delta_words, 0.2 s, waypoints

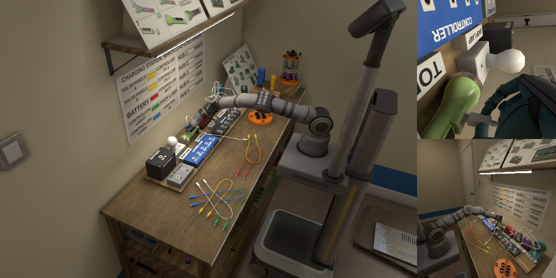R -117 915 1311, -61 75 23, -48 -12 -87, 3, tips 14 27 91, 17 48 93, 5 38 53. Base. Camera 1002, 0 60 80, 100 0 0

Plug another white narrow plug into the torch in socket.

R right 1 down 4 tipaway 0 close 3t502510496i500490494m500500500 B500500500
